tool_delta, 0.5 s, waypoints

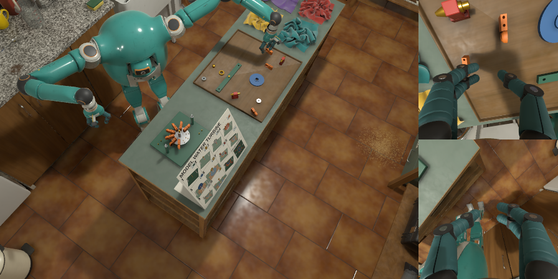R -506 1345 711, 1 100 -1, -96 1 -27, 30, tips 0 -24 146, 12 23 147, -12 23 147. L 382 1433 1276, -1 100 -1, -78 -1 -62, 32, tips 0 25 146, 12 -24 147, -12 -24 147. Base. Camera 1520, 2 91 42, 100 -2 0

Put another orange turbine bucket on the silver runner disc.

R500500500500500500501t500500500i500500500m500500500 L488445517501500494499t500500500i500500500m500500500 B500500500
